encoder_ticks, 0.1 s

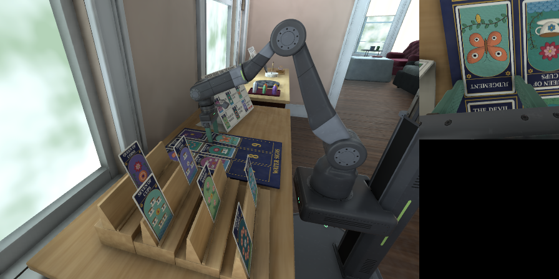R joints 5 42 73 0 76 0, 564 -107 24, -20 2 -98, 8 100 0, 80. Torso joints 289. Base. Camera 375 724 467, 21 -85 -48, -97 -24 0
2102,2525,2883,2050,2915,2046,80,289,0,0,2048

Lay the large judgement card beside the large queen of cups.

2102,2526,2880,2050,2917,2045,95,289,0,0,2048
